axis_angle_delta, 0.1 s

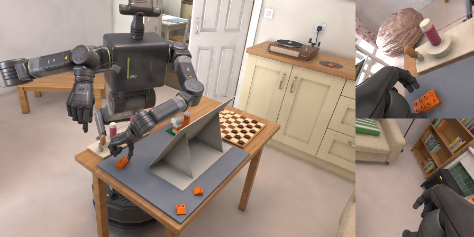R 469 -338 292, -1 0 -100, 91 -42 -1, 29, tips 15 16 124, 15 77 126, 6 43 74, -10 40 66, -21 39 59. L 387 -194 65, 0 0 -100, 76 65 0, 45, tips 15 -16 124, 24 -77 125, 6 -77 125, -10 -40 66, -21 -39 60. Base. Camera 1300 -480 785, -75 44 -49, 47 88 8

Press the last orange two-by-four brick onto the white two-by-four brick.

right position: 0.0 0.0 0.0; gripper: 2.9; thumb: 0.0 0.0 0.0; index: 0.0 0.0 0.0; middle: 0.0 0.0 -0.1; ring: 0.0 0.0 0.0; little: 0.1 -0.1 -0.1
left position: -0.1 0.1 -2.3; rotation: 0.24 0.29 0.93 0.3; gripper: 4.6; thumb: 0.0 0.0 0.0; index: 0.0 0.0 0.0; middle: 0.0 0.0 0.0; ring: 0.0 -0.1 0.0; little: 0.0 0.0 0.0
base: 0.0 0.0 0.0
